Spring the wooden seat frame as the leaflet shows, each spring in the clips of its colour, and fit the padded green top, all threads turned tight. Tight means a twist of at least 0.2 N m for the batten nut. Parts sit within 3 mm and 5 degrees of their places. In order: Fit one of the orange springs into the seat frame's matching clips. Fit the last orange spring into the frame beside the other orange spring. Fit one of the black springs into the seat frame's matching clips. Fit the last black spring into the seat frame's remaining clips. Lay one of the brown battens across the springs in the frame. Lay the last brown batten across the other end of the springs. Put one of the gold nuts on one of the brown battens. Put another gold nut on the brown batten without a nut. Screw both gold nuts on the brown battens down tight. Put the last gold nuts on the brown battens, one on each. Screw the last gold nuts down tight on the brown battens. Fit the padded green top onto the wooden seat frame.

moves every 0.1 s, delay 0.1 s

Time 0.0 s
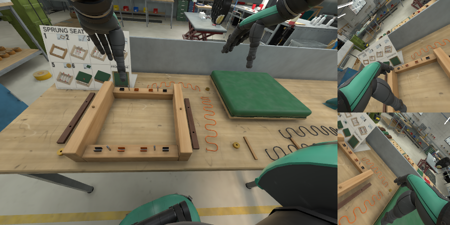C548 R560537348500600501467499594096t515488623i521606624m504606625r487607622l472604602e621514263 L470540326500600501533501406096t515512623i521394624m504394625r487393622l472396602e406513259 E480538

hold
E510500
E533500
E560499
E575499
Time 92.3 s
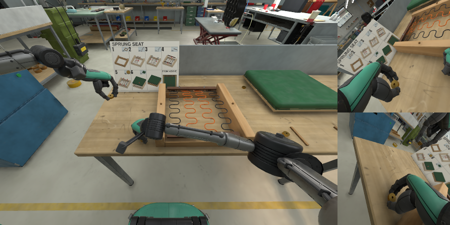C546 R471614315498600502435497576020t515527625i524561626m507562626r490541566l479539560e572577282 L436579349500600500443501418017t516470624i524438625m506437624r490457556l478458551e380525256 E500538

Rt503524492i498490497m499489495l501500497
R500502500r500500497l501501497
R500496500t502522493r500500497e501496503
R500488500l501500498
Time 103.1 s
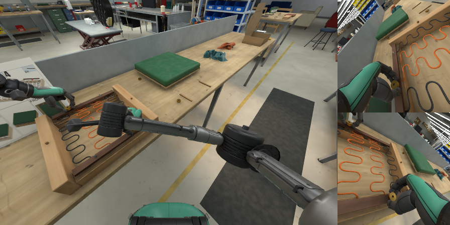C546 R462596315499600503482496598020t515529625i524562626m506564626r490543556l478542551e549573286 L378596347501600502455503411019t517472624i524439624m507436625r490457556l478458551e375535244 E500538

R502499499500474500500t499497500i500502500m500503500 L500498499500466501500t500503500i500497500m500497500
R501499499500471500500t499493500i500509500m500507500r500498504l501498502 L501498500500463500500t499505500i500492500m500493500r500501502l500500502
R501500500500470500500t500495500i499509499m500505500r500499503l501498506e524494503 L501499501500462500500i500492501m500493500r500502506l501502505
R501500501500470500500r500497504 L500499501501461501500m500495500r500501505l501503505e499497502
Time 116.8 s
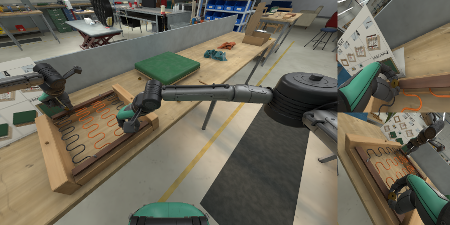C547 R463596315497600502408497540017t514531624i524562625m506564625r490541558l479540553e571541296 L378595347497600500591503458017t516468624i524436625m506437625r491460558l479460553e380530257 E500538

R500500500500549500500m500489495r499501498l500501499 L500499499501549499500t500482494r499499499l500499499
R499500500501552500500 L501500499500551499500
R500500500501549499500e460505502 L501500499500548499500
R500499501500544499500 L501500499500543499500r500498499l500499499
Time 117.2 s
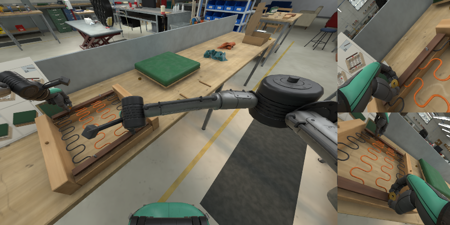C546 R463596315498600504464496593017t514531624i524562625m506564625r490542556l478541552e558543297 L378596347498600502533503406017t515468624i523436625m506436625r490459557l478459551e374534239 E500538

R500499501500540499500 L500500500500540499500
R500499501500539499500e461506496 L500500500500539499500
R501499501500534499500 L501499500500534499500
R501499500500521499500 L501499500501520499500
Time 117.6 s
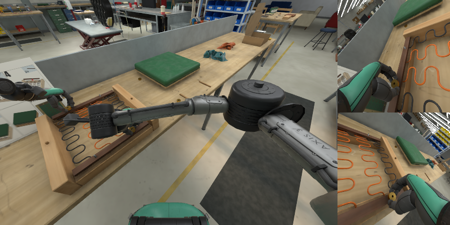C546 R462596316500600504512496599017t514531624i524562625m506563625r490542556l478541552e547546296 L378596347500600503485503401017t515469624i523436625m506437625r490457556l478458550e374535238 E500538

R501499500 Lt500483494m500508497
L501499500500501500500t499488496i499507498m501506498
Lt500485495i499508497m501507497
hold
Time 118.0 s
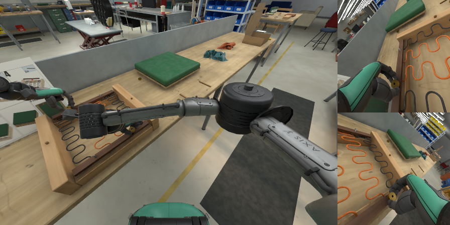C546 R462596315501600504523496597017t514531624i524562625m506563625r490542556l478541552e542547295 L378596347501600503474503404018t514469624i523437625m506437625r490457556l478458550e374535240 E500538

Rt503514496i499494498m500493497r500501500 Lt500491498i499504499m500504499
R501499500500499500500t501503499i500499499m500498499r500501500 L501499500500499500500t500498500i500501500m499501500
R501499500500495500500t500499500i500501500m500501500r500499500 L501499500500495500500t500501500i500499500m499499500
R501500500500485500500t500499500i500501500m500502500r500499500 L501500500500485501500t500501500i500498500m500498500
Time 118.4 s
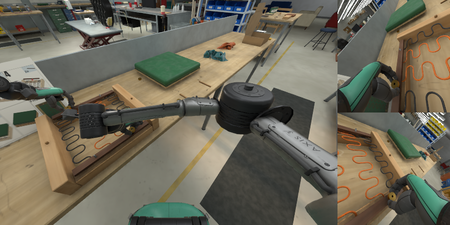C546 R463596316501600504522496597019t515529624i524562625m506564625r490542556l478541552e542547295 L378596347501600503475503403020t514471624i524436625m506436625r490457556l478458550e374535240 E500538

R501500500500475500500t500499500i500502500m500502500 L501500500500475501500t500501500i500497500m500498500
R501500500500468500500t500498500i500503500m500503500e530492504 L502500500500468500500t501501499i500497500m500497500
R501500500500464500500t499498500i500503500 L502499500500464500500t501502499
R501500500499460500500t499498499 L501499500500459501500e501495509
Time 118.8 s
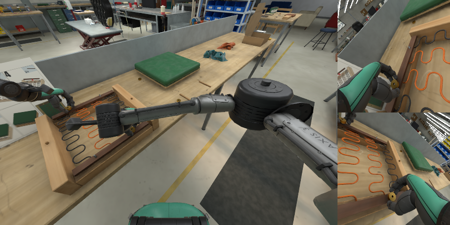C546 R462597316500600504478496597025t515526624i524566625m506567625r490541557l478541552e554544297 L378596347500600503519503402025t514473624i524433625m506433625r490457556l478458550e373535238 E500538

R501501499499454500500t499499500i500502500r500500501l500500501 L500500501500453501500t500501500
R501500499499450500500t500499500r500499502l500499504e538494498 L500499502500450501500
R501500500499451501500m500501500r500499506l500499503 L500500501500450501500r500501502l500501501e512490538
R501499501499453501500t501500500i499501500r500499504l501498504e520488498 L499500501500452501500r500502504l500501503
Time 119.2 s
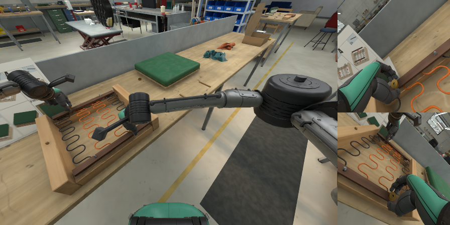C546 R463597315499600502421497562027t514525624i524567625m506568625r490540559l478540555e568541296 L378596347498600502577503437026t515474624i524433625m506432625r490457556l478458551e376532248 E500538

R500499501499456501500r500500503l501499503 L499498501500455501500r500501503l500501503
R499498501499458501500r500500502l501499503 L500500500499457501500t500501500i500499500l501502505
R500499500499458501500r500500502 L499500500499457501500m501500500r500501505l501501504
R500499500499457501500r500500502l500500502 L499500500499456500500l500500503
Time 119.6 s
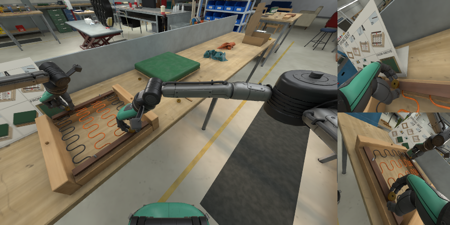C546 R463596316498600500400498504028t515525624i523568625m506568625r490540563l479539558e569542296 L378596348496600501600504495027t514474624i524432625m506432625r490459560l478460556e384530265 E500538

R499499501500455501500r500500502 L500500500499455500500r500501504l500500503
R499499501500456501500r500500502 L500500501499456500500r500500502e533506537
R499500500500459501500 L500500501499460501500r500500502
R500500499500471500500r500500501 L500499500499472501500t501500500l501500501
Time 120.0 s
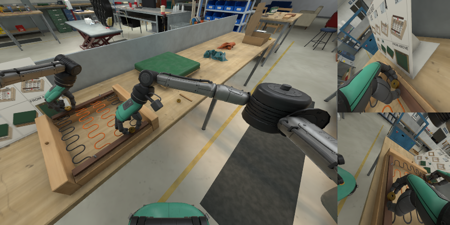C546 R463596316497600498413497451028t515525624i523568625m506568625r490540565l478539559e561548296 L378596348497600498587504550028t514475624i524432625m507432625r490460564l478460558e394531276 E500538

R500500499500487500500 Lt501500501
hold
hold
Rm500499500 Lt500499500m500501500
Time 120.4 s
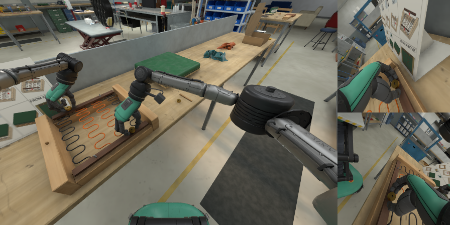C546 R463597316497600498424496436028t515525624i523568625m506568625r490540566l478539559e553549296 L378596348497600497577504564028t515475624i524432625m507432625r490460566l479460559e400534282 E500538

Rt500506500i500494500m500495500 Lt500495500i500505500m500505500
R500499500500501500500t500510500i500491500 Li500509500
R500499500500502500500t500504500i500496500m500495500 L500499499501501500500t500495500i500506500m500505500
R500499500500503500500t500498500i500501500m500495500 L501499499501503500500t499500500i500501500m500499500
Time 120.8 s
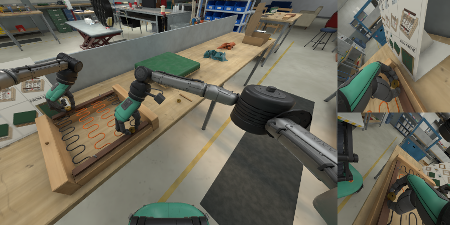C546 R463596316497600498423496436020t515529625i524563626m506565625r490540566l478539559e553549296 L378596348497600497577504563021t515472625i524437625m507435626r490460566l479460559e400534281 E500538

R500500500500506500500t500505499i500497499m500498499 L501500500500506500500t500492498i499502499m499504499
R500500500500514500500t501514496i499493498m500496498r500500498l501500499 L501500500500514499500t501484495i499506498m499507497r500500497l500500498
R501500500501523500500t502519495i499491498m500495497r500500497l501500497 L501500499500524499500t502478493i498510497m499511496
R501500499501535500500m500494497 L500499499500536499500r500500497l500500497e473491473
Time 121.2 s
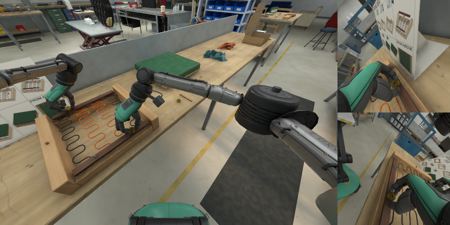C546 R463597316497600498414497449018t514530624i524563625m506563625r490540565l479539559e556549296 L378596348497600498586504551018t516469624i524436625m506436625r490460564l479460558e397533279 E500538

R501500499500544500500t502516496r500500497l501500497 L500499499500544500500i498511496m500510496r500500497
R500500499500546500500t502516495i498491497m500493497r500500497l501501498e526478499 L501499499500545500500t501482494i499511497m500509497r500500497l501499498
R500500499500544500500t503518495i498490497m499491497l501501498e515480500 L501499499500543499500t501480493m500509496r500500497l501499498
R500500499500542500500t504521493i498489496m499490496r500500497l500500498 L501499499500542499500r500500497l500499498
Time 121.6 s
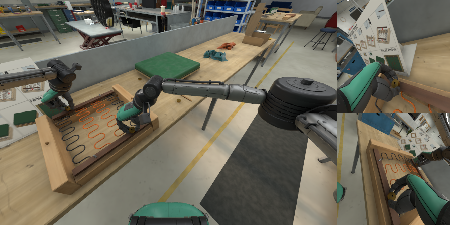C546 R463597316497600501400497507017t514531624i524563625m506564625r490540561l479540555e569544296 L378596348496600499600504492017t516469624i524436625m506437625r490460561l479460555e385530266 E500538

R500500499500542500500l500500498 L501500499500543499500t500484495i498510497m500508497l500500498
R500500500500544500500r500501497l500500498 L501499500500543499500t500486496i498509497m500507497r500499497l500500498e483503463
R500500500500547500500t505521493l500501498 L500499499500546499500l500499498
R500500500501551500500 L501500499500551498500t500485495
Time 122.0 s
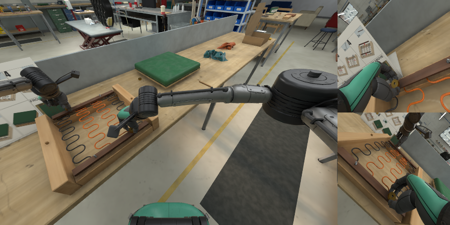C546 R463596316498600502423497564016t513531624i524562625m505563625r490540558l479540553e569540296 L378596347497600501576503435018t515469624i523436625m506437625r491459558l479459553e377531250 E500538

R499500500501550500500 L501500499500550498500t500482494i499510497m500509496r499499499l500499499
R499499500501546499500t506521493i497489497r499501499l500501499 L501500499501544499500t501480493i499511496m500510496r499498499
R500499501500542499500e459506499 L500500499501541499500l500500499
R500499501500540499500 L500500500500539499500
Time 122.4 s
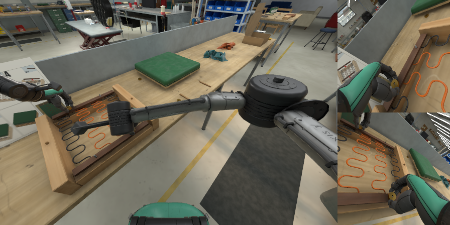C546 R463596316499600504480496598016t513531624i524562625m505562625r490541557l478541551e556543297 L378596347498600503517503402017t514469624i524437625m506436625r490458556l478458551e374534238 E500538

R500499501500537499500i498489496r500501499 L500500500500536499500i498511497
R500499500500524499500 L501499501500523499500
hold
hold
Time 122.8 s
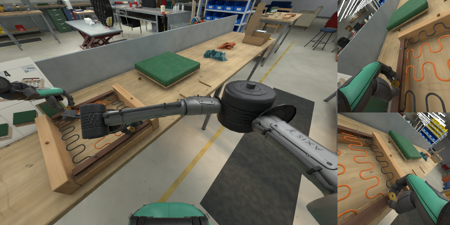C546 R463596315500600504522496598016t514531624i524562625m505562625r490542556l478541551e543546296 L378596347500600503476503403017t514469624i524437625m506437625r490457556l478458551e374534239 E500538

hold
R501499500500499499500t503511497i499494499m500496499 L501499500500499500500t501489497i499505498m500505498
R501499500500497500500t499500500i500499500m500499500 L501499500500496500500t501500500i500501500m500501500
R501500501500488500500t500499500i500501500m500501500e512494503 L501499500500487500500t500501500i500499500m500499500
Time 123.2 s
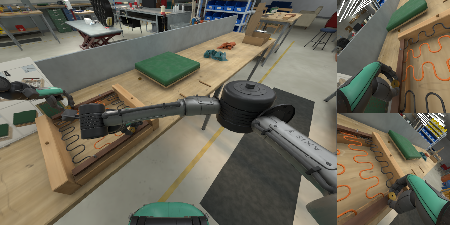C546 R463596315501600504520496598018t514530625i524563626m505563625r490542556l478541551e543546296 L378596347501600503478503402019t514471624i524437625m506437625r490457556l478458551e374534239 E500538

R501500501499478500500t500499500i500501500m500502500 L502500499499478500500t500501500i500498500m500498500
R501500500499469500500t500499500i500503500m500503500 L501500499499469501500t500501500i500497500m500498500
R502500500500465500500t499499500i500503500m500503500 L501500500500464501500t500502500i500497500m500498500
R502500500500461500500t499497499i500504499e536493501 L500499501500461501500t500503500i500497500m500498499
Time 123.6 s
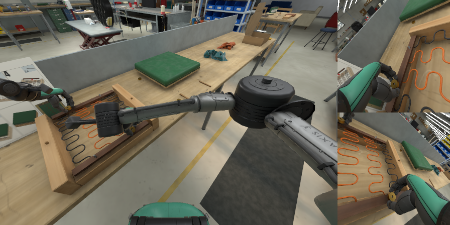C546 R463596316500600503486497599023t515527625i524564626m505565625r490542556l478541551e550544297 L378596347500600502512502401023t514472624i524435625m506434626r490457556l478458551e373534238 E500538

R501500500499456500500 L500499501500456501500m500498499
R501500500499451500500i500502500m500501500r500498502l500499502 L500499501500451501500
R501501500499451500500t501500500m501501500r500498506l500498505e530494497 L500500501500451501500r500500503l500501503
R501500501499454501500m501501500l500499504e520487498 L500500501500453502500t501500500r500501504e514491538
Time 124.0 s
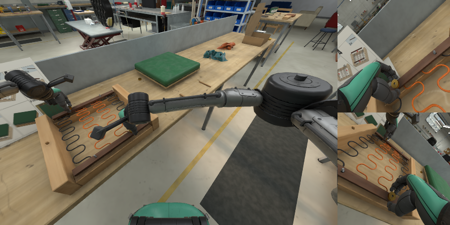C546 R463597316499600502423498564028t514525624i524568625m505567625r490540558l478540553e567541297 L378596347498600502575503434028t514475624i524432625m506431625r490457556l478459551e376533248 E500538

R500499501499457501500m501501500 L500500501500455502500r500502507l501502506
R499499501500458501500r500500502l501499503 L500499501500457501500
R499499501499459501500r500500502 L500500500499459500500r500499504l500500503
R499499501499458501500r500500502l501499503 L500501500499458500500r500500502l500500502e526497539
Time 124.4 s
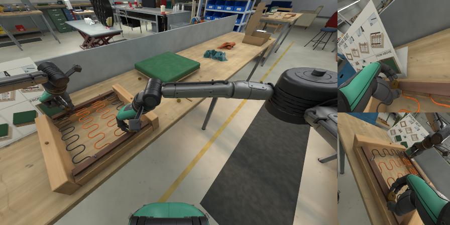C546 R463596316498600501401498515028t515525624i524568625m506568625r490540562l478539557e570539296 L378595348496600501599504484028t515475624i524432625m506431625r490459563l479461557e381531259 E500538

R500500500499456501500r500500502 L500500500499456500500r500500502
R500500500500456501500r500500502l500500502 L499499501499456501500
R499499500500458501500r500500502 L499500500499458501500l501500501
R499499500500467500500 L500500500500468500500r500501501
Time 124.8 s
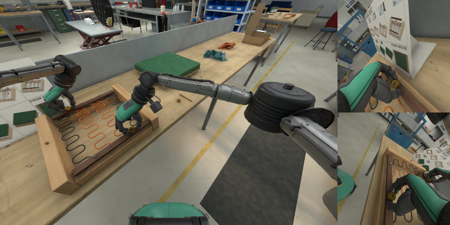C546 R463596316497600499411497455028t515525624i524568625m506568625r490540565l479539559e562547296 L378596348496600498589504545028t515475624i524432625m506431625r490459565l478461558e392531275 E500538

R499499499500483500500 L501500499500484500500
R500499499
hold
L500499500500500500500
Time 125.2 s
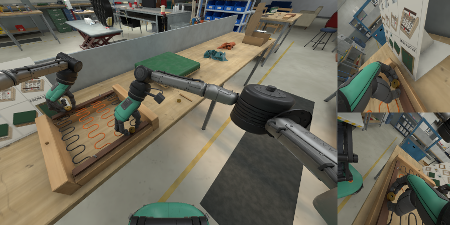C546 R462596316497600498423496436028t515525624i524568625m506568625r490540566l478539560e553548296 L378596348497600498577504564028t515475624i524432625m506431625r490460566l479460559e399534281 E500538

hold
hold
R500500500
Rt500502500i499498500m500498500 Lt500498500i500502500m500501500
Rt500505500i499495500m500495500 Lt500495500i500504500m500507500
